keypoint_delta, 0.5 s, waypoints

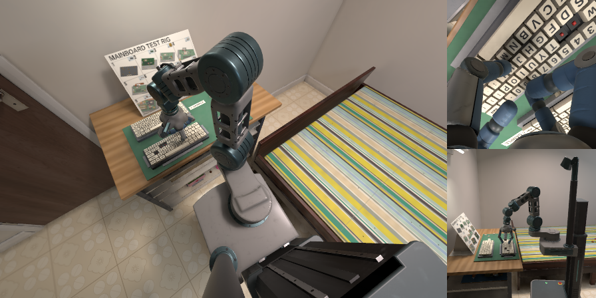R -207 592 431, -6 99 8, -57 -10 82, 33, tips 0 -32 161, 21 0 125, 0 20 158, -21 0 125. Base. Head -26 60. Camera 656, 0 87 50, 100 0 0

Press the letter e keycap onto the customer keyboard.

R533489589503497489525507475t500512497i500500500m500500500r500500500 B500500500
